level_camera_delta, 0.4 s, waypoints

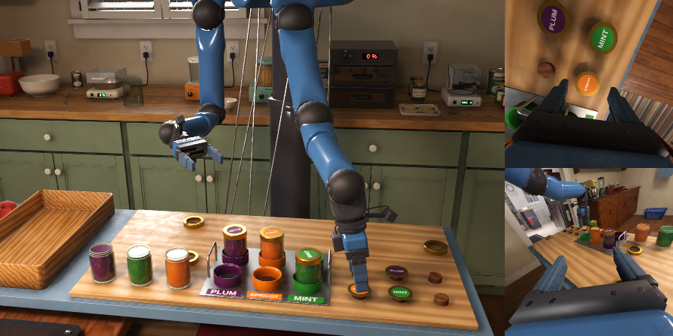R -147 546 1491, 58 17 -80, -81 0 -59, 86. L 228 661 1042, 17 99 -1, -2 0 -100, 74. Base. Camera 731, -1 36 93, 100 2 0

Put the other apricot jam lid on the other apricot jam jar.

R500501500 L504530503 B500500500
